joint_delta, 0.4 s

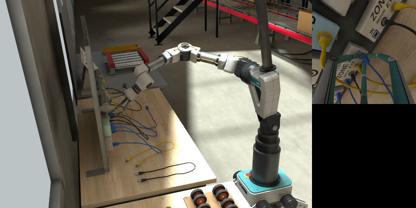R joints 118 40 -116 71 -111 37 48, 917 -266 94, 81 -2 -59, -59 -2 -81, 26, tips 0 -21 200, 17 10 199, -16 9 199. Torso joints 210. Base. Camera 1006 1560 986, -18 -88 -43, -97 23 -7

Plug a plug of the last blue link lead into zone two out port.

R468556533645186511769474t500515495i484490494m516491494 B500500500
